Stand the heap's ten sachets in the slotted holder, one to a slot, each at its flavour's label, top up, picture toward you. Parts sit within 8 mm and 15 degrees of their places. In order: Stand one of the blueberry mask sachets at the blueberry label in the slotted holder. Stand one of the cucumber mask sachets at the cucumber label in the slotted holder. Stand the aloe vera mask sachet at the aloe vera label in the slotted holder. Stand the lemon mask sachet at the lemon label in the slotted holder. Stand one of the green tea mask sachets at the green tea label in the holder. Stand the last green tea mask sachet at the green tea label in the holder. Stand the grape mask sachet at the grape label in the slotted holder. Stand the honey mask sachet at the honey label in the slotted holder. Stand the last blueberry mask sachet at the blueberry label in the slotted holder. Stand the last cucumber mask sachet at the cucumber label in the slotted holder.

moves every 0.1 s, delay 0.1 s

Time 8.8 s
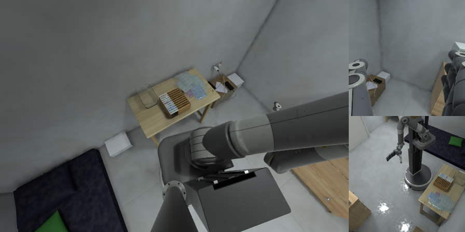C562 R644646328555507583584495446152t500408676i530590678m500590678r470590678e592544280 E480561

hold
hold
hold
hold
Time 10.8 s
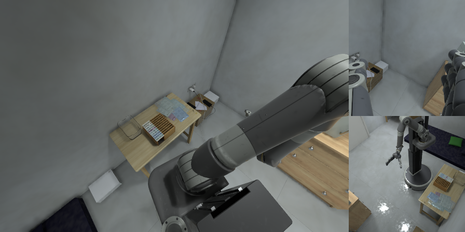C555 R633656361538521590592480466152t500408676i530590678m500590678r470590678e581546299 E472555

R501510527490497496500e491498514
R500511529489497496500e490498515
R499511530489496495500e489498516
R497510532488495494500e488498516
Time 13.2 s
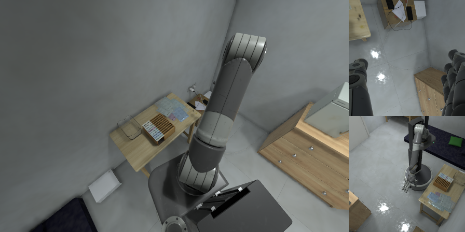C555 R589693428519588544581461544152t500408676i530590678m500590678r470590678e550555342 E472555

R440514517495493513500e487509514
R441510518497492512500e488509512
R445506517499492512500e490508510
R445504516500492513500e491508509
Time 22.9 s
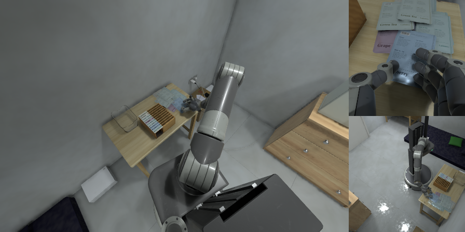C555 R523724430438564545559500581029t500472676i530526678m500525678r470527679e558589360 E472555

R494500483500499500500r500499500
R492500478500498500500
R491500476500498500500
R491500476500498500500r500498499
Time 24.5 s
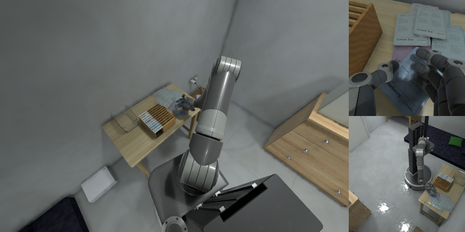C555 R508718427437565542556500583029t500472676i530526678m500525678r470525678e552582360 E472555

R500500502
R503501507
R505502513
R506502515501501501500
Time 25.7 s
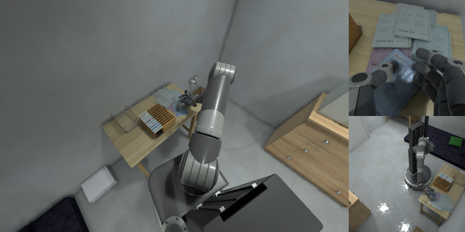C555 R513721441437564544557500582029t500472676i530526678m500525678r470525678e551591363 E472555

R500502500
hold
R501501499
R504501498
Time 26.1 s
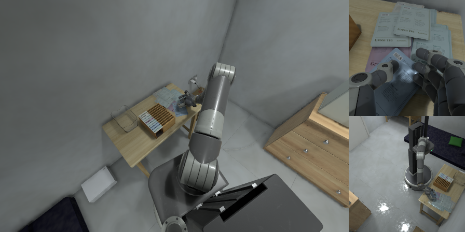C555 R514722441437564544557500582029t500472676i530526678m500525678r470525678e551591363 E472555

R508500497
R511500496500501500500
R511500496
R507500498
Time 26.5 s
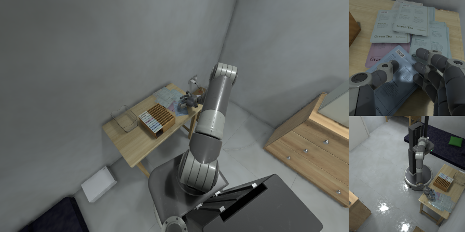C555 R518722440437564544558500582029t500472676i530526678m500525678r470525678e553591362 E472555

hold
hold
hold
R504500498
R509500496
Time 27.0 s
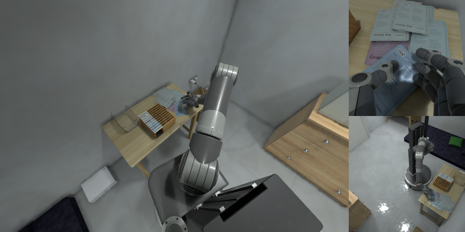C555 R518722440437564544558500582029t500472676i530526678m500525678r470525678e554591362 E472555

R512500496
R511501496
R508503497
R505504498
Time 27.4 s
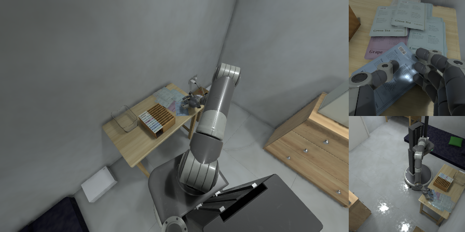C555 R523722438437564544558500582029t500472676i530526678m500525678r470525678e556591361 E472555

R507503498
R511501497500501500500
R517501494r500501501
R522501493
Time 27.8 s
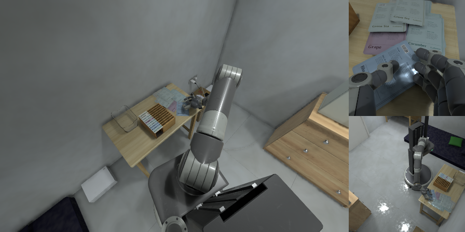C555 R527723437438564545558500581029t500472676i530526678m500525678r470525678e559592361 E472555

R528500492500501500500
R533501491
R535501491499501500500
R531501489499501500500r500501500
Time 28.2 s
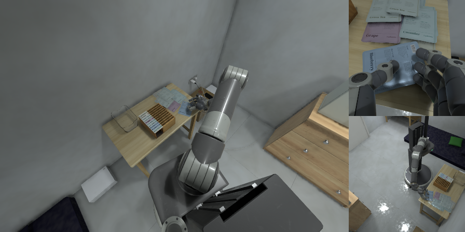C555 R540723433438564546559500581029t500472676i530526678m500525678r470525678e565592358 E472555

R516501481
R499501473500501500500
R485501471499502500500r500501500
R478501471
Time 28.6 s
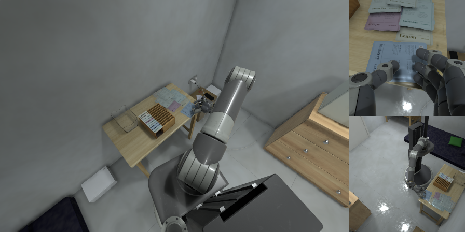C555 R545723425439564547561499579029t500472676i530526678m500525678r470527678e569588354 E472555

R474501472499501500500
R474501474r500499500
R476501477
R479501481499500500500r500498500
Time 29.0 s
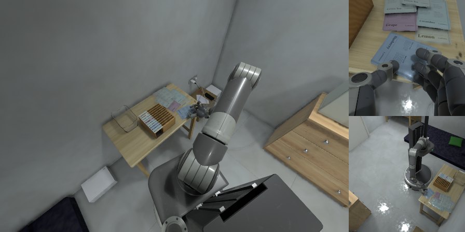C555 R535723413441565548562500578029t500472676i530526678m500525678r470527678e569583352 E472555

R484501485
R487500489500500500500
R491494495
R492489502r500499500
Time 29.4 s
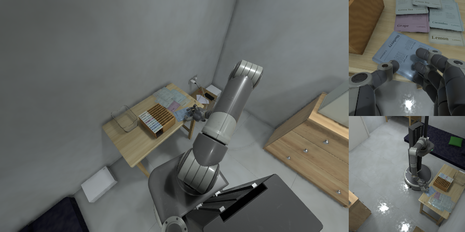C555 R528723407441565548563499578029t500472676i530526678m500525678r470526678e568581351 E472555

R486489509
R476493515
R471495519
R472495518
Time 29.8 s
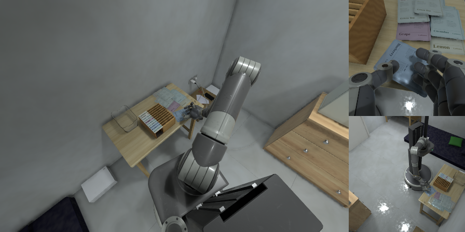C555 R521719412441565547562500578029t500472676i530526678m500525678r470525678e561578354 E472555

R484497511r500501500
R495499504
hold
hold
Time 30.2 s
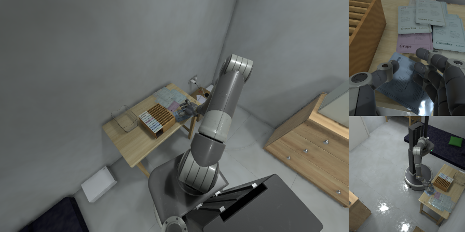C555 R515718416441565547562500578029t500472676i530526678m500525678r470526678e558578355 E472555

R504503503500498500500
R508505506500496501500
R510507507500494501500
R509507506500494500500
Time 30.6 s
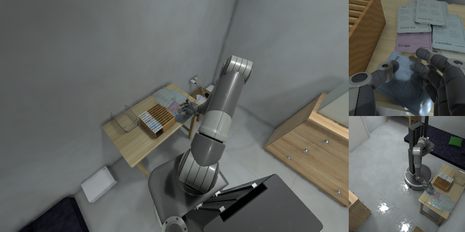C555 R517720417438565545559500581030t500472676i530526678m500525678r470526678e560581356 E472555

R505508504
R501508501
R500506500
R501503500
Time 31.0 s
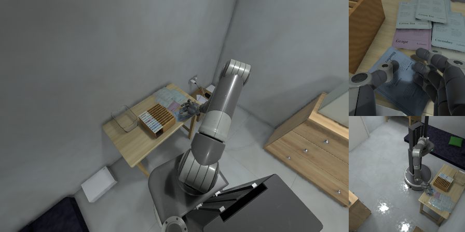C555 R518723418437565542556500583030t500472676i530526678m500525678r470526678e560585357 E472555

R504501497
R508500494500501500500
R512500491500503500500
R516500488500504500500
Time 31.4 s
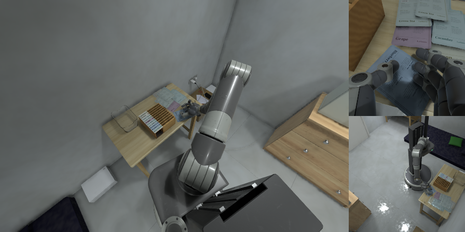C555 R521724417437565543557500582030t500472676i530526678m500525678r470526678e563585356 E472555

R518500487500504500500
R518500487500503500500
R514500489499503500500
R510499492
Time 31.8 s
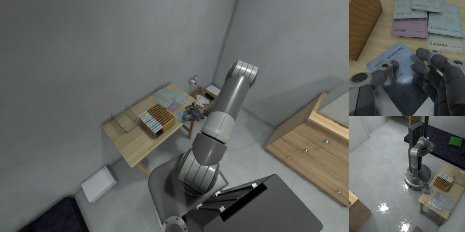C555 R529724411440565547561500579030t500472676i530526678m500525678r470526678e567583353 E472555

R505493496500501500500
R502488499
R500491500
hold
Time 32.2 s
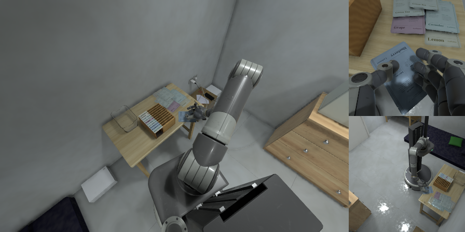C555 R531720410441565548563500578030t500472676i530526678m500525678r470526678e567580351 E472555

hold
hold
Rt500499500i500501500m500501500
Rt500491504i500514503m500510503r500513503
Rt500469507i500539506m500531506r500545504
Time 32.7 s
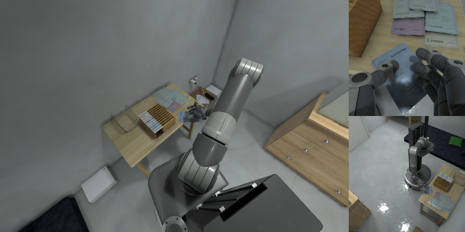C555 R531720410441565547563500578030t500472676i530526678m500525678r470526678e567580351 E472555

Rt500448504i500571495m500549503r500578492
Rt500444497i500575483m500550498r500583478
Rt500461494i500554481m500539494r500557476
Rt500479494i500527486
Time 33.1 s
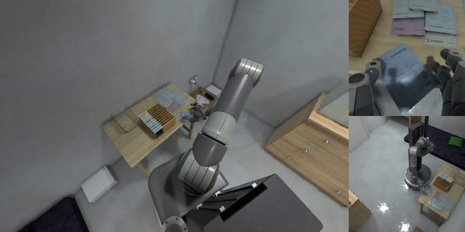C555 R531720410441565547563500578129t500423681i530599674m500575682r470607670e567580351 E472555

Rt500488496i500516489r500510491
Ri500510491
R502500498t500501499i500509492m500497500r500503497
R515500488498502504500t500512500m500489500
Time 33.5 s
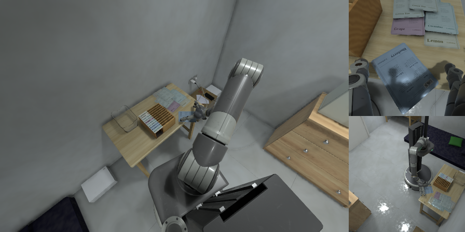C555 R531720410441565547563500578152t500407676i530621660m500590678r470623658e567580351 E472555

R530501477497504508500m500489500
R537502472496505510500t500509499m500490499
R536502473496506510500t500508499m500490499
R533502475496506511500t500507499m500490499
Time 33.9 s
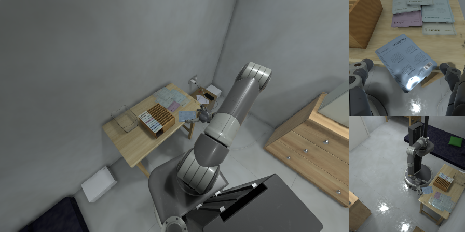C555 R543720401437561548567511574134t500420677i530620661m500577678r470624657e578583345 E472555

R529503477496506511500t500506499m500489500
R521504485495506512500t500506499m500488500
R513504492494507514500t500507500m500487500
R507505497494508515500t500508500m500488500
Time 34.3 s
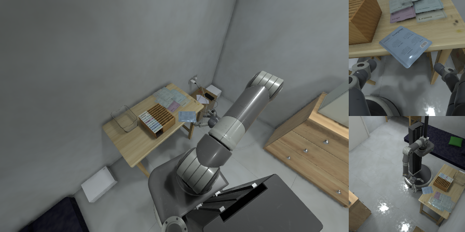C555 R554722392432553550570529565112t500427676i530620661m500563678r470624657e587590341 E472555

R504505500494508516500t500509500m500488500
R502505501494508516500t500509500m500488500
R502505501494509515500t500509500m500488500
R503506500494509515500t500509500m500488500
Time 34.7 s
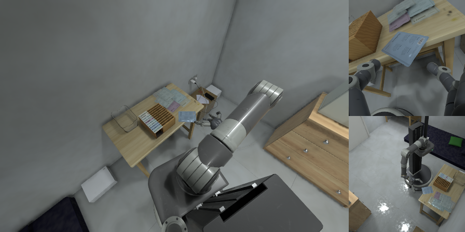C555 R556723392427541555568551552089t500436676i530620661m500549678r470624657e592600339 E472555

R502505500494509515500t500510500m500488500
R502505500494509516500t500510500m500488500
R502505500494509516500t500510500m500488500
R501506500494509515500t500511500m500489500
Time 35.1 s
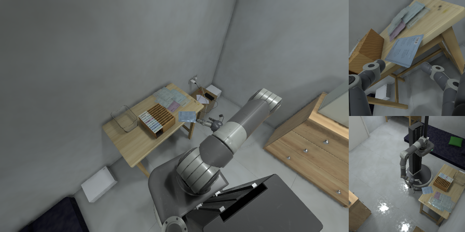C555 R557726393426529561559571537065t500447676i530620661m500535678r470624657e596609337 E472555

R501507500494509515500t500512500m500495500
R500508500494509515500t500512500m500496500
R499508500494509515500t500512500m500498500
R498508499494509515500t500512500
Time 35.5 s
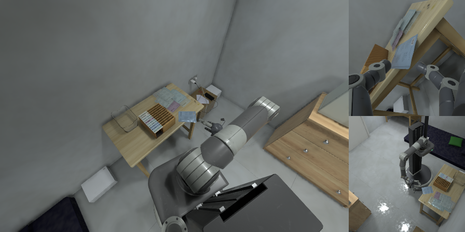C555 R557728393429519568545587522045t500459676i530620661m500527678r470624657e598619335 E472555

R498508499494509515500t500505500
R499508500494509515500t500501499i500503497m500496499r500498502
R498508500494509515500t500504500i500505496m500499500r500501500
R496507501495508514500t500503499m500498499r500500501
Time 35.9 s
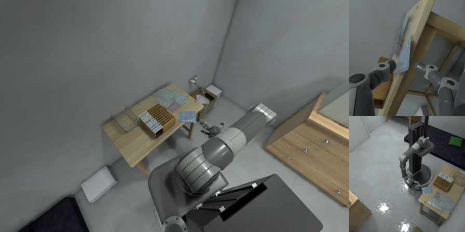C555 R557732393436510576525596508036t500466676i530619662m500525678r470624657e599627333 E472555

R495506504495507513500i500503497m500499500r500496503
R491505509496505510500t500503500i500504497m500501500r500499500
R488503513497504506500t500501500i500502498m500499500r500500499
R485501516498503504500t500501500i500502498r500503498
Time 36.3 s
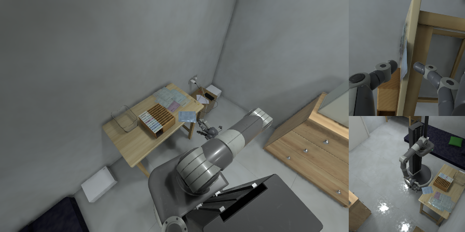C555 R554734396442505581508600500031t500469675i530621661m500524677r470619662e598633334 E472555

R484499518499502504500t500502501i500503497m500502501r500506495
R484500518499502503500t500501500i500503498m500499500r500504496
R485500517499502502500t500501500i500502498r500501499
R490500510t500502500i500505496m500501500r500502498
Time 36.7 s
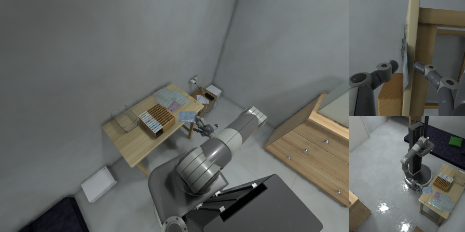C555 R547734404444503583503600498030t500471676i530621660m500524678r470623659e594634339 E472555

R497500503499501501500t500501500i500503497
Rt500501500
Rt500504500m500496500
Rt500505500
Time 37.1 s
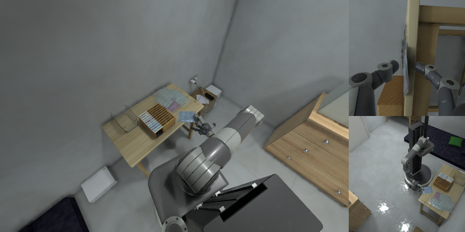C555 R546734405445503584501600497030t500472676i530624657m500525678r470625657e593634339 E472555

hold
Rt500505500m500496500
Rt500505500m500496500
Rm500496500
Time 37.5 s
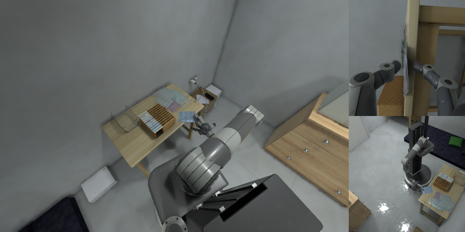C555 R546734405445503584501600497019t500477676i530625657m500520678r470625657e593634339 E472555

Rt500505500m500496500
Rt500505500m500496500
Rm500496500
Rt500505500m500496500
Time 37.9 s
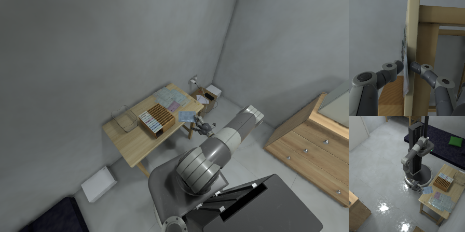C555 R546734405445503584501600497009t500483676i530625657m500515678r470625657e593634339 E472555

Rt500504500m500496500
Rt500504500m500496500
Rt500505500m500496500
Rm500495500
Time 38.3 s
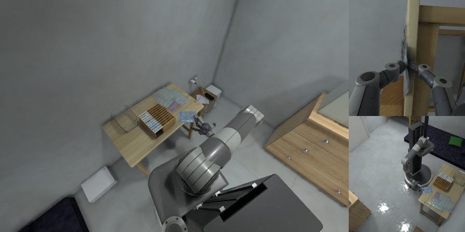C555 R546734405445503584501600497002t500487676i530625657m500512679r470625657e593634339 E472555

Rt500505500
Rt500501499m500496499
Rt500504498i500498502m500494497r500498502
Ri500495504m500493497r500495504
Ri500494505r500494505
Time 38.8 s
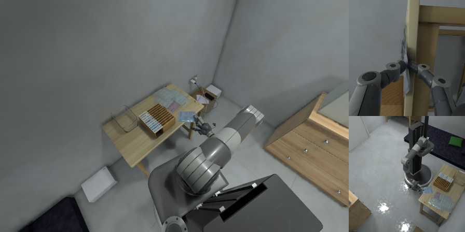C555 R546734405445503584501600497001t500487676i530623658m500512679r470623658e593634339 E472555

Rt500505499i500494505
Ri500496504r500496503
Ri500497503
Ri500497502r500497502
